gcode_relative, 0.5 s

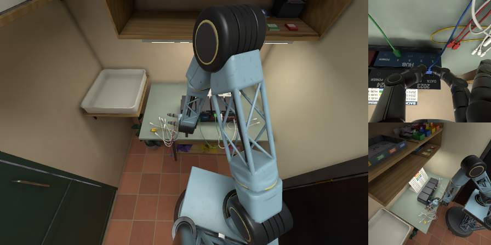R 545 367 105, 65 19 -73, -27 96 1, 10, tips 0 -18 175, 30 121 160, 0 14 178, -30 126 156. Base. Camera 7 224 896, 53 16 -83, 28 -96 0

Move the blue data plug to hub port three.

G91 G1 X12.2 Y-48.8 Z-38.8 A-0.1 B0.0 C-0.4 S0.0
